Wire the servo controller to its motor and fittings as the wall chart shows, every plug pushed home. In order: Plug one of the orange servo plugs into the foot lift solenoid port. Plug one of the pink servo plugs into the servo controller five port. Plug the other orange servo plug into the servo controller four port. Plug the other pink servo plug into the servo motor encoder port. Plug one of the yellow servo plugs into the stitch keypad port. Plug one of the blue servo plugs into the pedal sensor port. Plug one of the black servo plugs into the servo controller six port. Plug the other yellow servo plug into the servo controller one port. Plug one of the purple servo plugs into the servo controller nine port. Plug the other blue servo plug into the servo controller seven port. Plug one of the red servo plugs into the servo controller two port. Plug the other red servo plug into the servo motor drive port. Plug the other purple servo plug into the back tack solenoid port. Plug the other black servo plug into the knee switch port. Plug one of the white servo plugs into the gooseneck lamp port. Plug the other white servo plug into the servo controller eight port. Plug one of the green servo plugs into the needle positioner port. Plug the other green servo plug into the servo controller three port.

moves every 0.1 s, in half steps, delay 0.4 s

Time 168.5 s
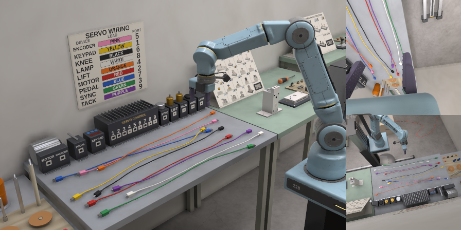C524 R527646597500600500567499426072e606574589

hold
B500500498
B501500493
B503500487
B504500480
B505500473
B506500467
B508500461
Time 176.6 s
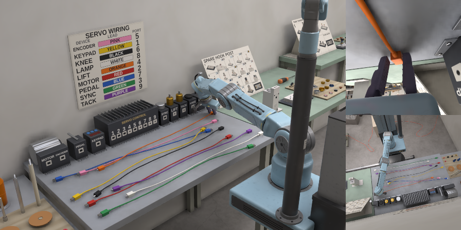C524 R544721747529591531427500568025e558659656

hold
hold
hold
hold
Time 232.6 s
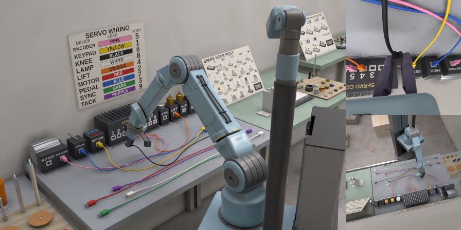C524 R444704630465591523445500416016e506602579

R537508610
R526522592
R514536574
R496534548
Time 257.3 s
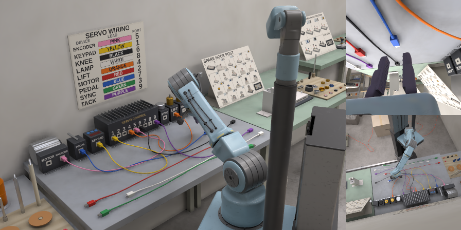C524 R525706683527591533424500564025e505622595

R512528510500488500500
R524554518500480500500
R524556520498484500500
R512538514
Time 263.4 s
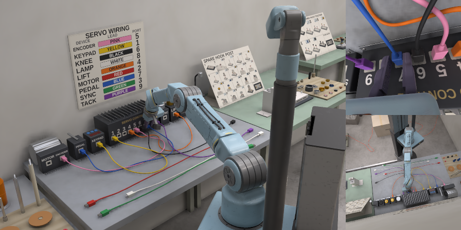C524 R458712690472591531425500434021e510641606

R556450476500518500500
R584462474500534500500
R600478475500546500500
R608490477500552500500
R606498479500554500500
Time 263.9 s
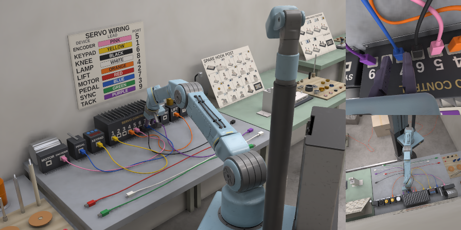C524 R461708688473591531424499435023e511634604

R606500481500556500500
R598500484500556500500
R598502484500558500500
R596500484500558498500
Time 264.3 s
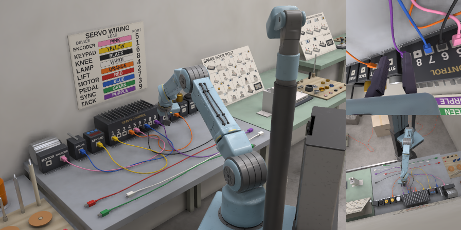C524 R481702682484591538408499462025e516616596

R596500486498556498500
R600500485500556500500
R606502483500556500500
R610504481500556498500
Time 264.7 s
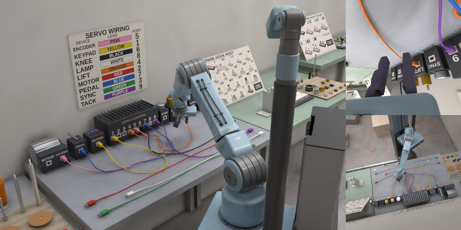C524 R504702678501591542400499505025e514609590

R610506481500554498500e508508512
R604514485500548500500e516514520
R592522494498538500500
R562532502498524500500
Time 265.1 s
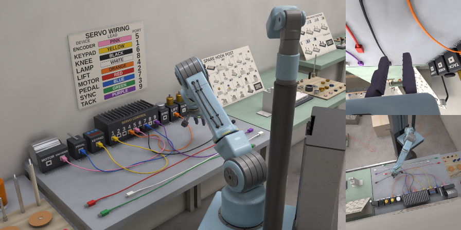C524 R526702674518591538411499546025e512608589

R536534506500514498500
R512522504
R502508502500502500500
hold
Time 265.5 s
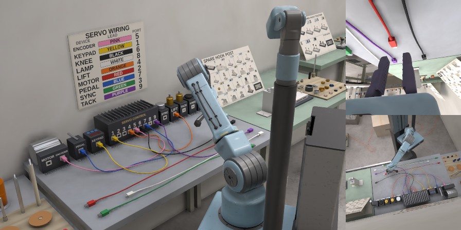C524 R548705671531591528433500574025e514611592

hold
hold
hold
R512528508500494500500
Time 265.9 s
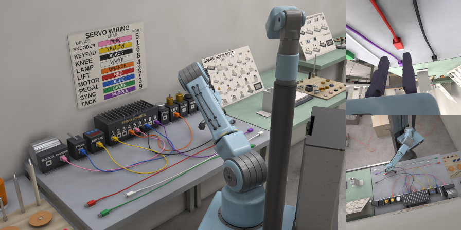C524 R553710672533591526438500578025e515615596

R522554514500490500500
R524554514
R514538510
R508520506
R502506504
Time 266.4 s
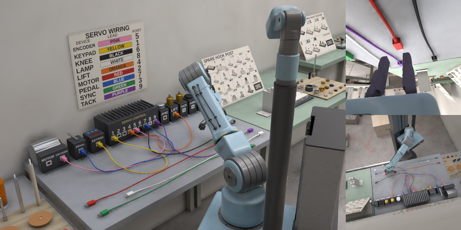C524 R554712673533591527437500577025e516616597

hold
R498500500500500500475
hold
hold
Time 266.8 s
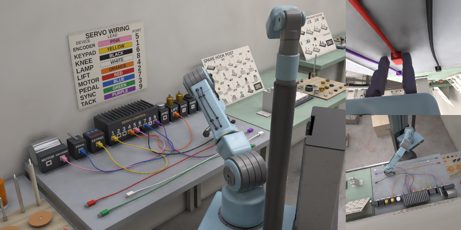C524 R558721675532591527435500576025e519622602

hold
hold
hold
hold
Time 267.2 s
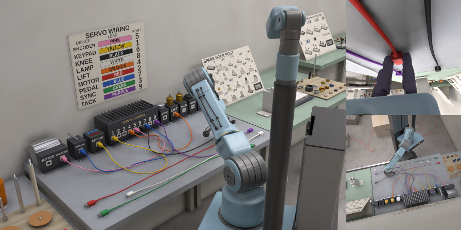C524 R557720675532591528435500576017e519622602

hold
R498470498500494500500
R490438498500488500500
R458424492500476500500
R422434486500462500500
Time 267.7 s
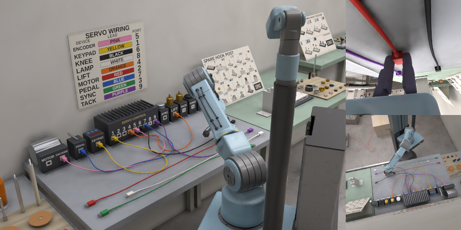C524 R557720675532591528435500576016e519622602

R396456481500450500500
R384482479500444500500
R384496479500442500500
R386500479500440500500
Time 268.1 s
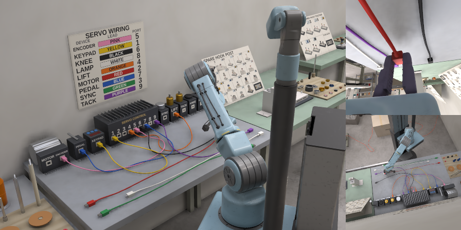C524 R553710674529591531427500568016e520613597

R390500479500442500500
R392500481500442500500
R394500479500440500500
R392500479500440500500
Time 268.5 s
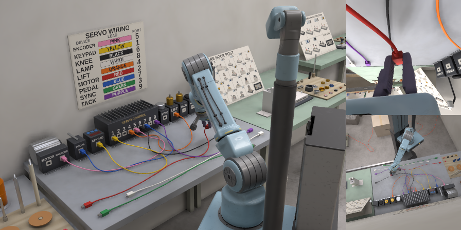C524 R529704670514591540406500534016e518604588

R388500479500442500500
R384500479500442500500
R384500479500446502500
R380500479500452502500
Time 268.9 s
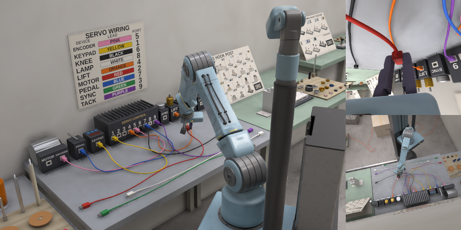C524 R505704666496591542401501489016e520601586

R380500481500466500500
R378500479500480500500
R378502481500492500500
R380506483
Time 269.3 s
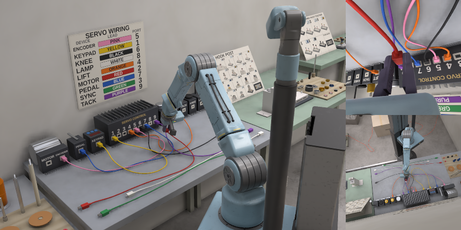C524 R480704661478591536415500448016e521604589

R396520489
R420532498
R446534512500500502500
R466528520
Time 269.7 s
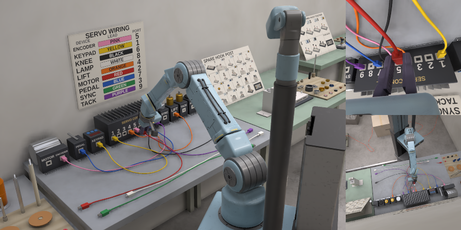C524 R453704657472591532426500433016e509610589

R488514514
R498504504
hold
hold
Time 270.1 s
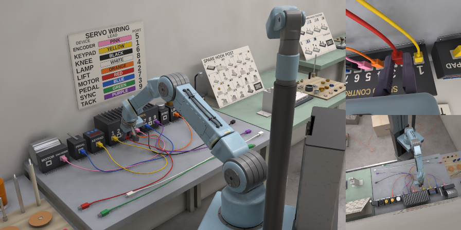C524 R436709656472591532426500433016e496622588

hold
R494500508
R488500514500498498500
R486502514
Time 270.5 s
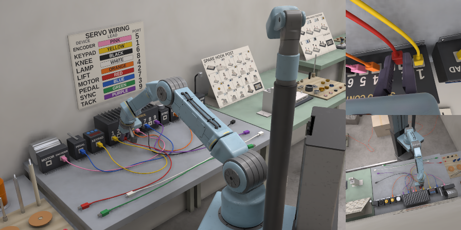C524 R433712658472591532426500433016e495625589

R488500512
R488500514
R488500514
R486500518502500502500
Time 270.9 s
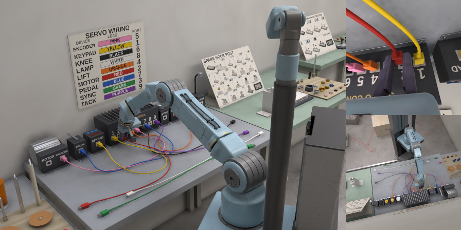C524 R432712660472591531426500433016e494627590

R486500518
R484500520504500504500
R482500522506500506500
hold
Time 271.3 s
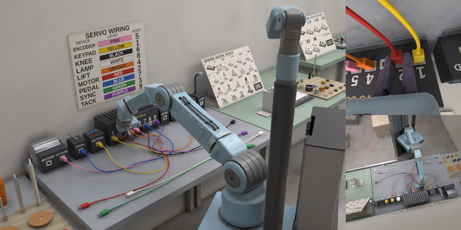C524 R429712663472591531426500433016e493632591

hold
R494500508504500502500
R500498500500500500500
R502498498
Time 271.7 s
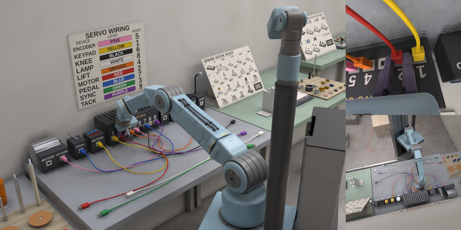C524 R428712664472591531425499433016e492635592

R502498498500500500510
R502498500500500500505
hold
R502500500
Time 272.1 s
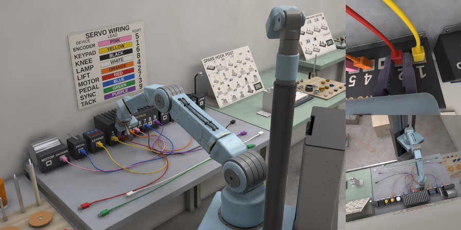C524 R428712664472591531425499433016e492633591

R502496498500500500504
R508476486498502500500
R510456466494504502500
R506452428482512508500
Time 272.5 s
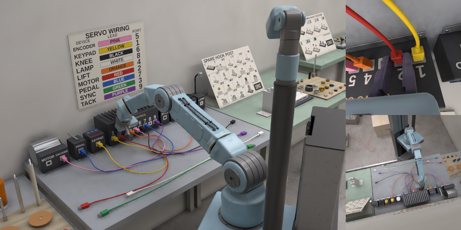C524 R428712664472591531425499433021e492633591

R499464396468522514500
R491478382458530518500
R487492378452536520500
R485498376448542518500e526462490
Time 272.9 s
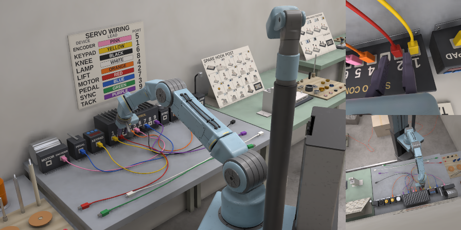C524 R430705658471591528424496436025e494627589

R485498376444546518500e526466492
R485500378442550516500e520472492
R485502374438552512500e518478494
R485500378438552508500e516484496
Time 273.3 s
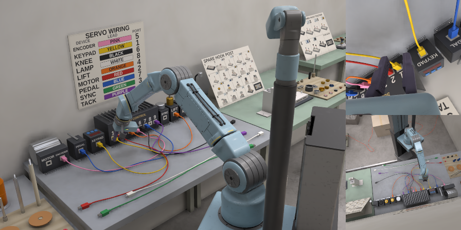C524 R428701632462592507413467462025e499613583

R485500380440552504500e514488498
R487502378442550500500e510490498
R487504374442548498500e504494498
R487504374446542494500e498500498
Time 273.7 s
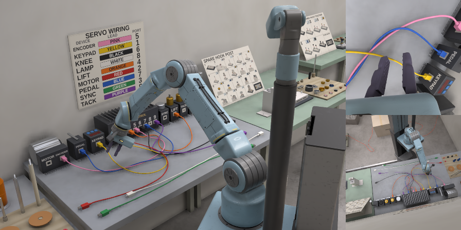C524 R424701605451586485413453515025e503606581

R487506376452536492500
R483512382458530490500
R483518400466520490500
R482528426476512492500
